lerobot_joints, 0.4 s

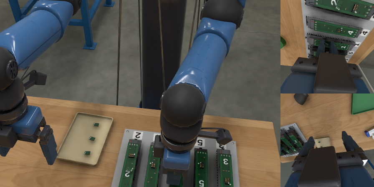R joints -4 31 74 0 -105 4, 613 -177 991, 0 0 -100, 0 -100 0, 94. L joints -11 22 75 0 -97 -76, 557 123 914, -1 0 -100, -100 -5 1, 19. Torso joints 798. Camera 931 129 1519, -70 -15 -70, -20 98 -1
{"right_j1.pos": -4.2, "right_j2.pos": 30.8, "right_j3.pos": 73.9, "right_j4.pos": 0.0, "right_j5.pos": -104.7, "right_j6.pos": 4.2, "right_grip.pos": 100, "left_j1.pos": -10.9, "left_j2.pos": 21.6, "left_j3.pos": 74.9, "left_j4.pos": 0.2, "left_j5.pos": -96.8, "left_j6.pos": -76.0, "left_grip.pos": 21, "t1.pos": 798.3}

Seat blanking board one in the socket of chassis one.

{"right_j1.pos": -4.2, "right_j2.pos": 30.8, "right_j3.pos": 73.9, "right_j4.pos": 0.0, "right_j5.pos": -104.7, "right_j6.pos": 4.2, "right_grip.pos": 100, "left_j1.pos": -11.0, "left_j2.pos": 21.6, "left_j3.pos": 75.2, "left_j4.pos": 0.0, "left_j5.pos": -97.1, "left_j6.pos": -75.8, "left_grip.pos": 0, "t1.pos": 798.3}
